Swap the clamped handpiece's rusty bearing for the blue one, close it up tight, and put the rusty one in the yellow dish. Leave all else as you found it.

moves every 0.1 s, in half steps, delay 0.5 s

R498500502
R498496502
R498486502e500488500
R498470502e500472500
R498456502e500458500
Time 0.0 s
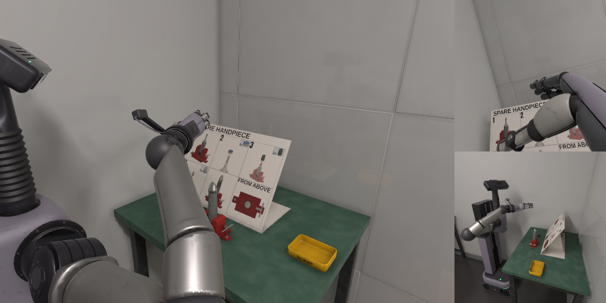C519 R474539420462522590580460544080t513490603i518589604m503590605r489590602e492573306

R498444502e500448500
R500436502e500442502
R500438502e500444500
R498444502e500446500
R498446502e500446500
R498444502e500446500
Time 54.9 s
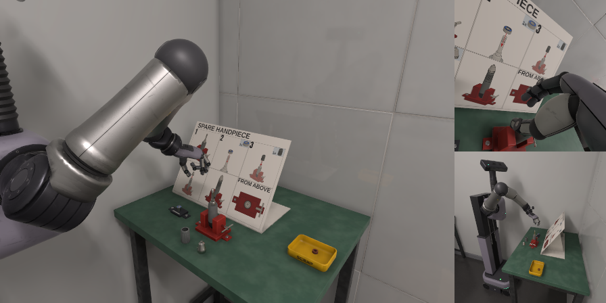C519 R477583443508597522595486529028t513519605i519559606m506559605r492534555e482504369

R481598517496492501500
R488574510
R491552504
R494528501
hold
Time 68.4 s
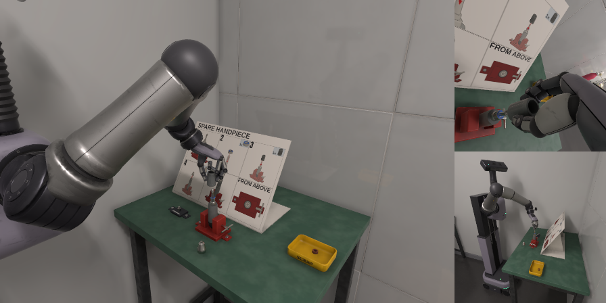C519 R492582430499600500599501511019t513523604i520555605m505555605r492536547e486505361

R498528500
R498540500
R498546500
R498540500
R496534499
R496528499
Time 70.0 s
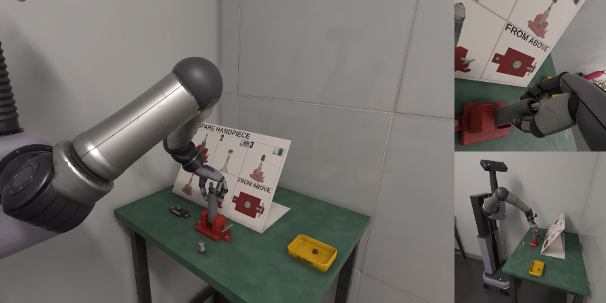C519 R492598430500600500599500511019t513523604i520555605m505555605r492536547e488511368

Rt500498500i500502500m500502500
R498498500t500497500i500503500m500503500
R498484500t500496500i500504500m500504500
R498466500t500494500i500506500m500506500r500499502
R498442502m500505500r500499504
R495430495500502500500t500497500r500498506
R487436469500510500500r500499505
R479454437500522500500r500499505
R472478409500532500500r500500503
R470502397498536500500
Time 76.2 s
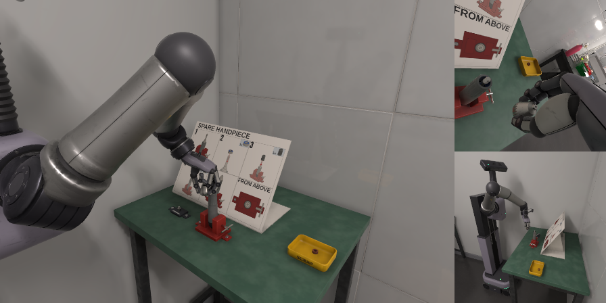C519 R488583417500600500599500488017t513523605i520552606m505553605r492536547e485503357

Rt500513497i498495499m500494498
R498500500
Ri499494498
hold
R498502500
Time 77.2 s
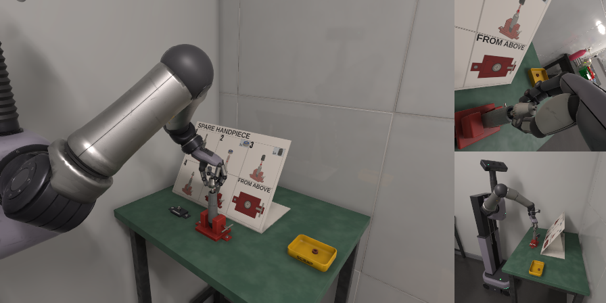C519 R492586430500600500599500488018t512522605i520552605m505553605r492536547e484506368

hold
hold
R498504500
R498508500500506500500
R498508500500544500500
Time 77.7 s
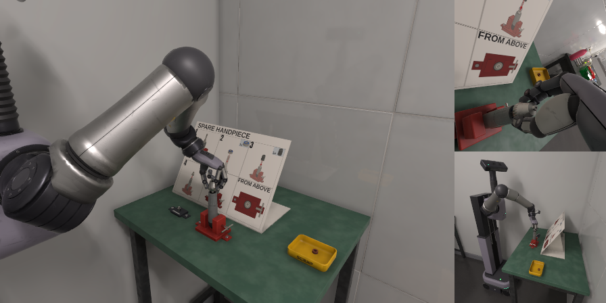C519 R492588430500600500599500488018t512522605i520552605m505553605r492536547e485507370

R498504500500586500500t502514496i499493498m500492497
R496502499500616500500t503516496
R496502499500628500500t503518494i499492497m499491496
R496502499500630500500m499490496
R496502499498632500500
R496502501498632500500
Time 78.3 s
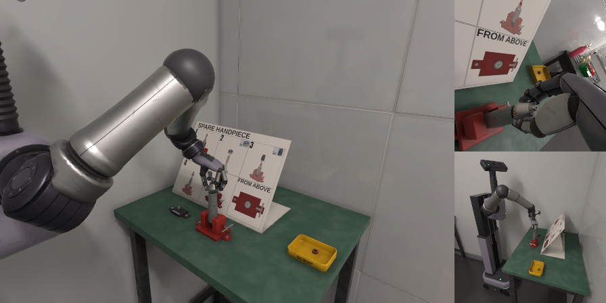C519 R492590430500600500598500481018t512522605i520552605m505553605r492536547e484508371

R496502501498632500500
R496502501500632500500
R498502502500632500500
R498502502500632500500
R498502502500632500500e550528450
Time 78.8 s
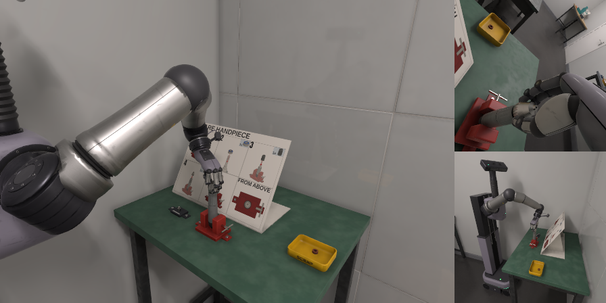C519 R492590430500600500543501410017t512523604i521551605m505553605r492536547e482515384

R498502502500632500500e567540425
R498502502500632502500e573548402
R498502500500632502500e567546388
R498502502500632500500e552530383
R498502502500632500500
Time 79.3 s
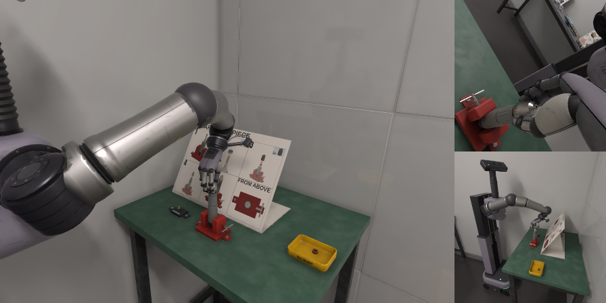C519 R492590430500600500448500415017t513523604i521552605m505553605r492536547e486523384

R500502502500632500500
R500502502502632502500
R500502500502626502500
R498502500504588503500
R498502500502546502500
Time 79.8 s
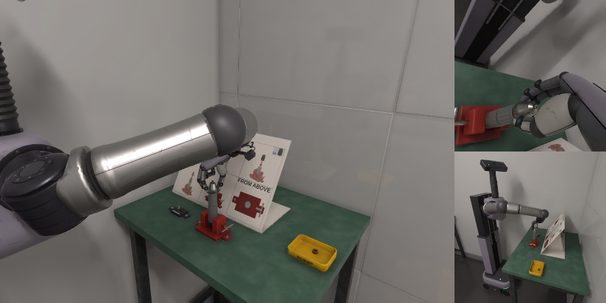C519 R492590430501600500400501507017t512523604i521552605m505553605r492536547e501531359

hold
hold
hold
Rt502513497i498493498m500493497
Rt501505499i499498499m500497499
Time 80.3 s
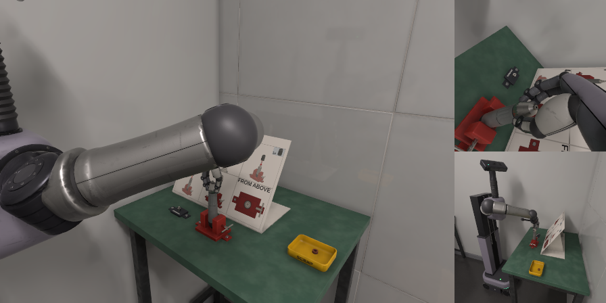C519 R492590430500600500437500578017t512523604i521552605m505553605r492536547e501526344

Rt500499500i500501500m500501500
R498502500500492500500t500498500i500502500m500502500
R500502500498454498500t500497500i500503500m500503500
R500502500498410498500t500496500i500504500m500504500
R498500502500378500500t500495500i500509500m500508500r500499504
R498498502500366502500t501497500m500506500r500498505
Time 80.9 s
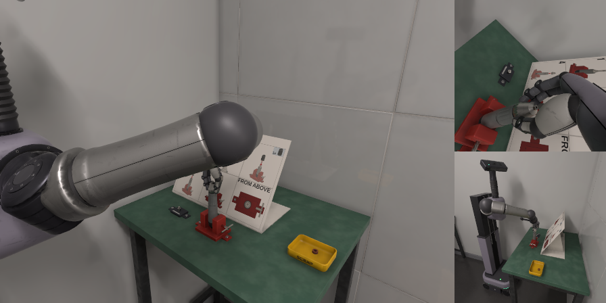C519 R492590430500600500442500582018t512522604i520552605m505553605r492536547e501525343

R496498501500362502500i499505500r500498506
R496498501500362502500r500499505
R496498501500362502500
R498498502500364500500r500500502
R498498500500364500500
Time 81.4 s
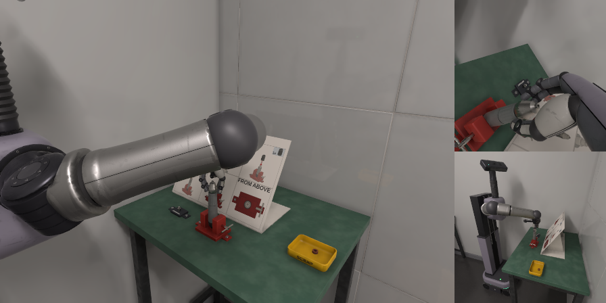C519 R492590430501600500405501531032t512517604i521561605m505562605r492535550e502531356

R498498500500362498500e460484562
R496498499498362498500e452454550
R496496499498362498500e444426539
R498496500498362498500e450420519
R500496498500364498500
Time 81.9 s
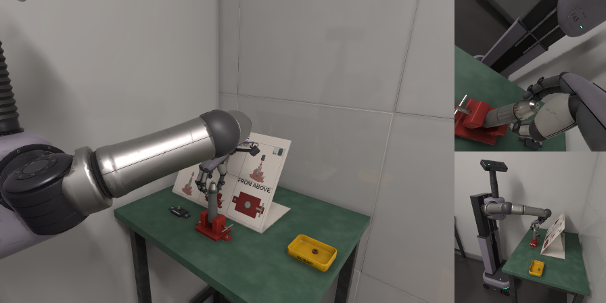C519 R492591430499600501419500441034t513516604i520563605m505563605r492534555e496534374

R500496498500364500500
R500498498500364500500
R498498500500362500500
R496498499500362500500
R496498499500362500500
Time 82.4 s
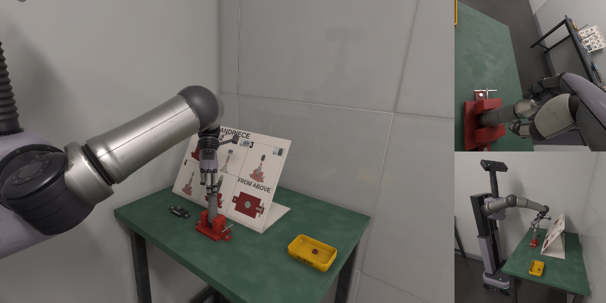C519 R492591431500600500511500401034t513516604i520563605m505563605r492534555e486524385

R496498499500364500500
R498498500500364500500
R498498500500364500500
R496498499500364500500
R496498499500366498500
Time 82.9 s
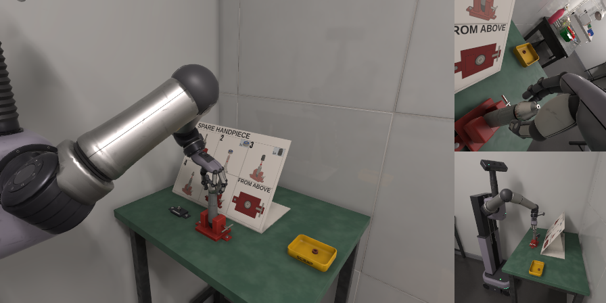C519 R492590430500600500595500470034t513516604i520563605m505563605r492534555e488513372

R498498500502376498500
R498498500502386500500e511520429
R500498500502408500500
R502496502502442500500e498500479
hold
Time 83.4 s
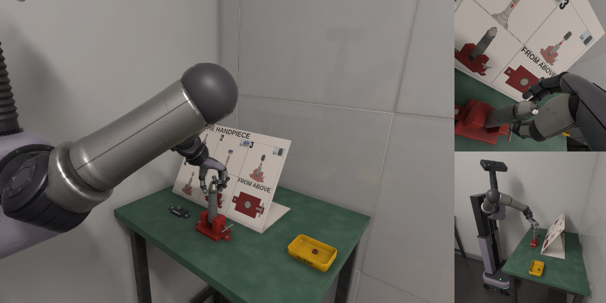C519 R492590430499600499574501567034t513516604i520563605m505563605r492534555e495514349

R500498502
R498500502
hold
Rt500505500i500496500m500495500
hold
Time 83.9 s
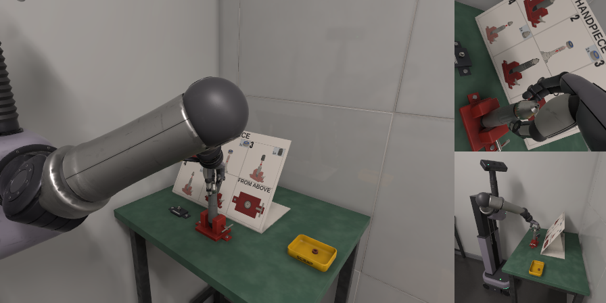C519 R492590430500600500522500597034t513516604i520563605m505563605r492534555e497516339

Rt500505500i500496500m501495500
Rt500504500i500496500m501495500
Rt500504500i500496500m500495500
Rt500504500i500496500m500495500
Rt500499500i500496500m500500499
Rt500503499i500499500m500498499
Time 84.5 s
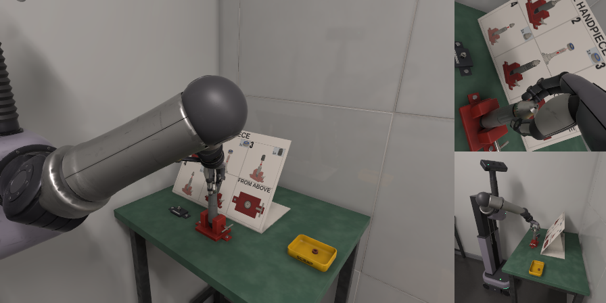C519 R492590430500600500522500598026t513520604i520559605m505559605r492534555e497516339

Rt501509498i500498499m500495498r500500499
Rt501511497i499497499m500494498r500500497
R498500500500514500500e502502502
R498500500498546500500i499496499m499494498e499496514
R498498502500578498500i500495499r500500498
R498498502500606498500t501510498r500500498
R498498502500622498500t501511497i499494498m500493498r500500498
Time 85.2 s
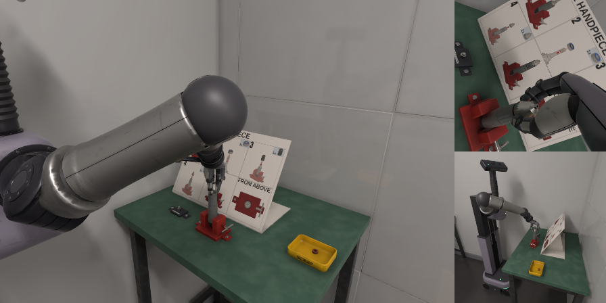C519 R492590430500600500522500598019t513523604i520555605m506555605r492534555e496516339

R498498502502632498500t502513497i499493498r500500498
R498498502500636498500t502513496r500500498
R498498502500638498500r500501498
R498498502500638498500
R498498502500638498500t503514496r500501499
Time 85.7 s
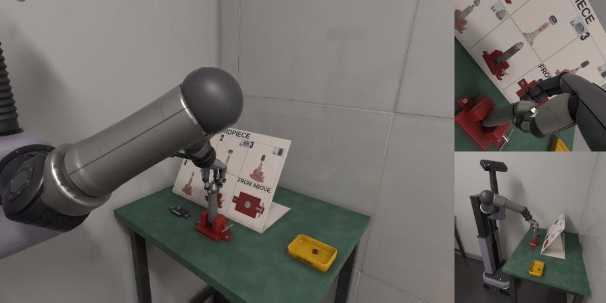C519 R492590430500600499565501576018t512524604i520555605m505554605r492534551e495514345

R498498502500638500500
R498498502500638500500
R498498502500638500500r500501499
R498498502500638500500
R500498502500638500500
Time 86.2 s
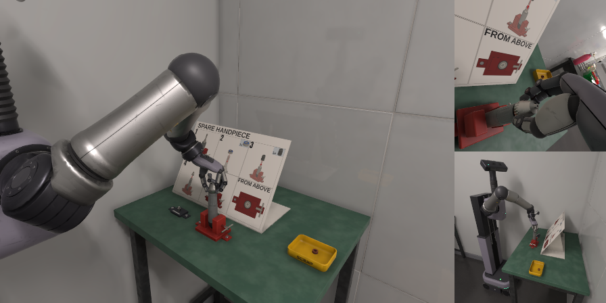C519 R492590430500600500599500483018t512524604i521554605m505553605r492535548e487509368

R500498500502638500500
R500498500502638500500
R500498500502638500500e534538482
R500498500500638500500
R500498500500638500500e549524444
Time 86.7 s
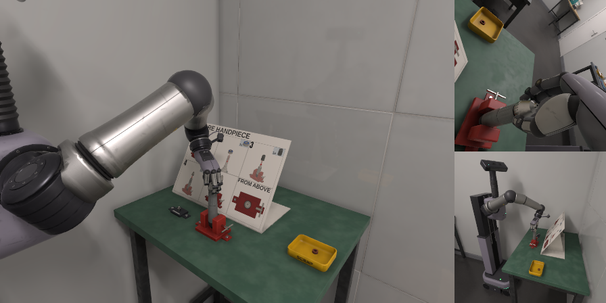C519 R492590430500600500525500403017t512524604i521555605m505554605r492536547e483519385

R498500500500640500500e560528419
R498500500502640500500e568538395
R500498500502640500500e560532381
R500498500502638500500
R498498500502638500500
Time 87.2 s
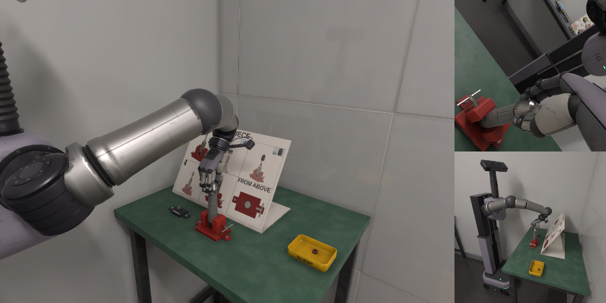C519 R492591430501600500436500423017t512524604i521555605m505554605r492536547e488525383

R498498500502638500500t504514496i498493498
R498498500504638501500
R498498500504606501500
R496498499504560503500
hold
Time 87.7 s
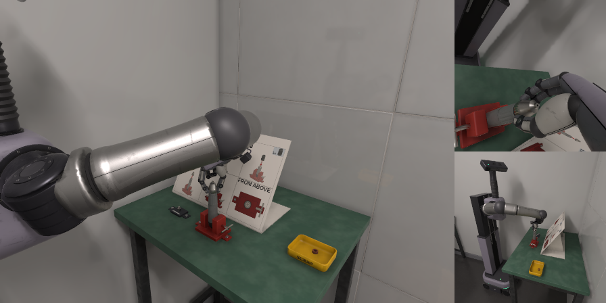C519 R492591430501600499401501517017t512524604i521555605m505553605r492536547e500530363

R498498500502506500500
hold
Rt504512497i499494498
Rt502506499i499497499m500498499
Rt500499500i500501500m500501500
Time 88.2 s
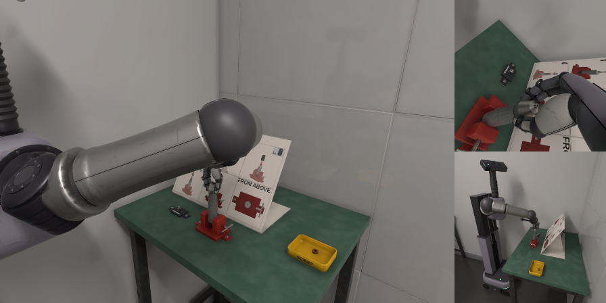C519 R492591430500600499441500581017t513524604i520555605m505553605r492536547e500524344

Rt500498500i500502500m500502500
Rt500497500i500503500m500503500
R496498501500468500500t500496500i500503500m500504500
R498498502498422498500t500495500i500505500m500508500r500499503
R498500502500384500500i500503500r500499504
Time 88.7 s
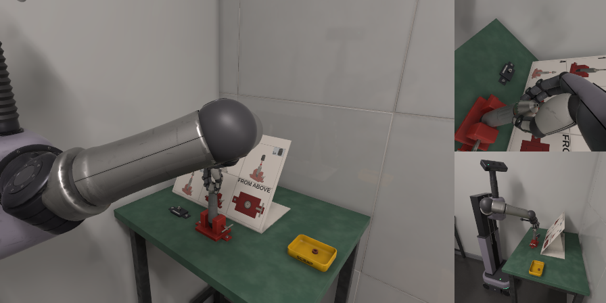C519 R492591430500600500442500582019t513523604i520556605m505554606r492536547e500524343

R498500502500368500500i500502500m500503500r500499504
R498500502500364502500r500499505
R496498501500362502500r500499504
R496498501500362502500r500499504
R496498501500362500500
R496498499500362500500
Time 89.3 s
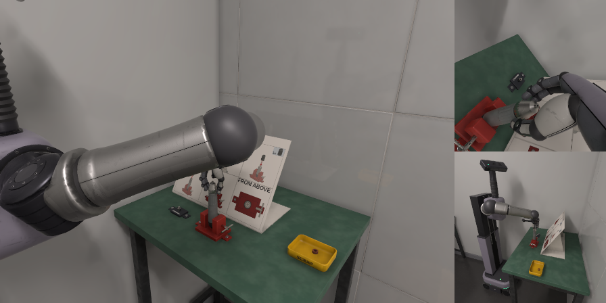C519 R492591430501600499417501555031t513518604i520561605m505562606r492535549e501528350

R496498499498362498500
R496496499498362498500e453462554
R498496502498362498500e448438541
R498496500500364498500e446420527
R498498498500364498500e458424507
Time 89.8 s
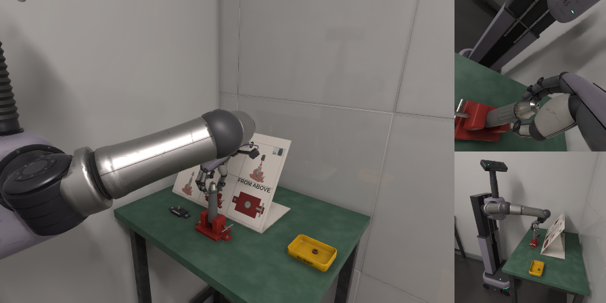C519 R492591430500600501410500455032t513517604i520562605m505562606r492534555e497533373

R500498498500364500500
R500498498498362500500
R498498498498362500500
R496496499500362500500
R496496499500364500500
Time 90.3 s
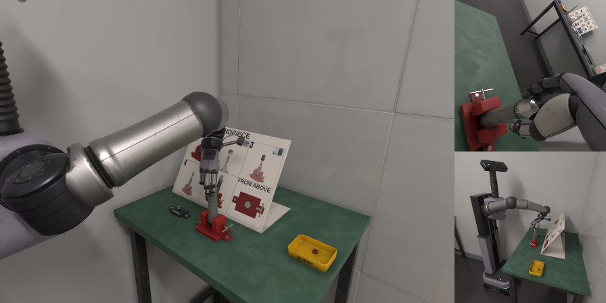C519 R492591431500600500494500400032t513517604i520562605m505562606r492533556e487525385

R498498500500364500500
R498498500500364500500
R496498499500364500500
R496498499500364500500
R496498499500364500500
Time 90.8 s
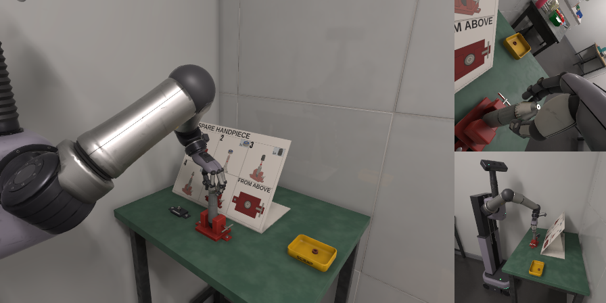C519 R492591430500600500584500445032t513517604i520562605m505562606r492533556e485513377

R498498500502372500500
R498498500502386500500
R500498502502400500500e505510450
R499498504502432500500
R501496504502464498500
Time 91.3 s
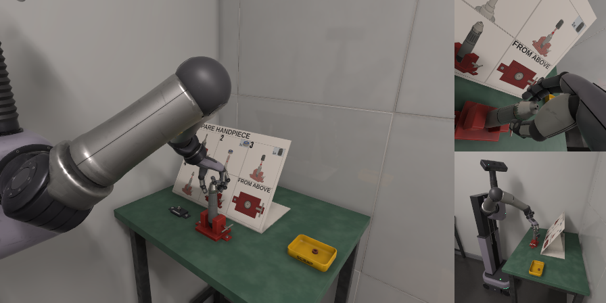C519 R492591430500600499589501545032t513517604i520562605m505562606r492533556e492511356

R500498502
hold
hold
Rt500503500i500497500m500496500
Rt500505500i500496500m500494500
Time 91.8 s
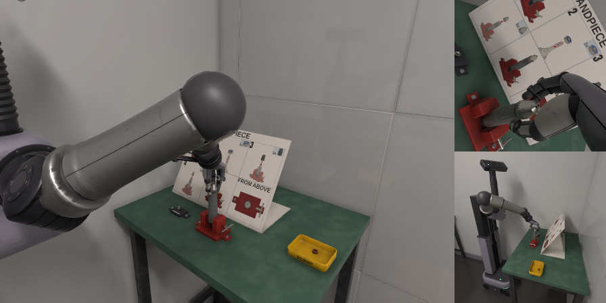C519 R492591430500600500527501596032t513517604i520562605m505562606r492533556e496515341

Ri500496500
Rt500504500i500496500m500494500
Rt500504500i500496500m500494500
Rt500504500i500496500m500494500
Rt500499500i500495500m500499499
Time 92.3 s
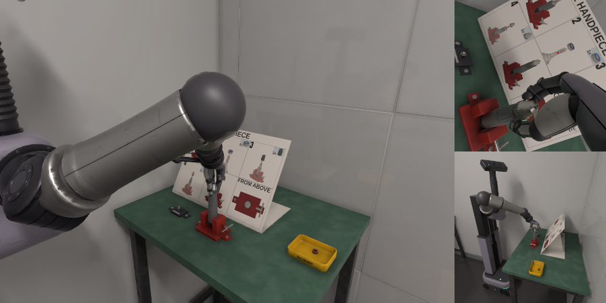C519 R492591430500600500522500598030t513518604i520560605m505560606r492533556e496515340

Rt500504499i500499499m500497498
Rt501510497i499497499m500495497r500500498
Rt501514496i499496498m500494497
R496498499500504500500t501510497i499496499m500495498r500500497
R496498499500532500500t501509498e496496509
R496498501500566500500r500500498
R498498502500596500500t501509498i499495499m500494498r500500498
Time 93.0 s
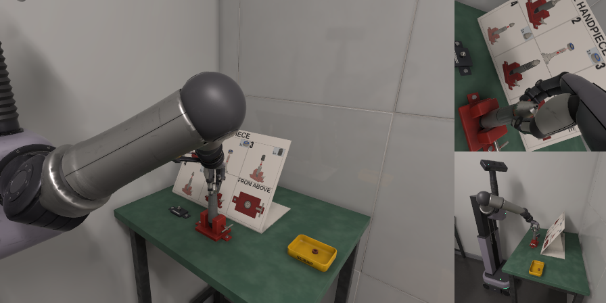C519 R492591430500600500522500598020t513522605i520555605m505553605r492533556e496515340

R498498502500616498500t502511498i499494499m500493498r500500498
R498498502500630498500t502512497m500492498r500500498e471470600
R498498502500636498500t502513496i499494498m500492497r500500498
R498498502500638498500t502514496r500500498
R498498502500638498500r500501498
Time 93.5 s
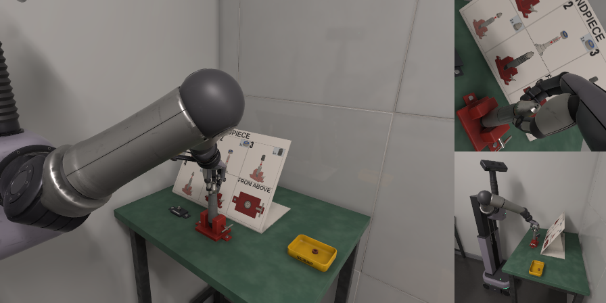C519 R492591430500600499545501589018t512524604i520555605m505554605r492534552e495514342

R496498501498638498500
R496498501498638500500
R498498502500638500500
R498498502500638500500t504515496r500501499
R498498502500638500500
